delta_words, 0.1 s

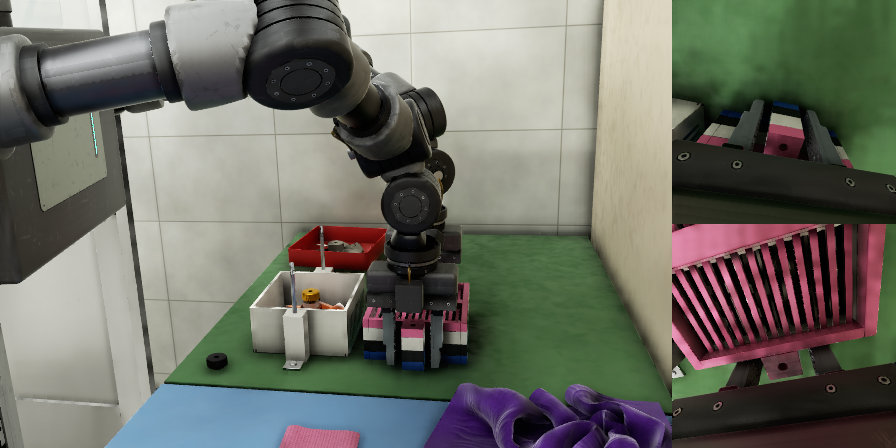R 82 401 802, -1 100 0, 98 1 -21, 46. L 118 401 977, 0 100 0, 98 0 -21, 46. Base. Camera 419, -1 27 96, 100 5 0

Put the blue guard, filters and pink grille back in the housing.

R down 2 tipaway 0 L down 2 tipaway 0 B500500500
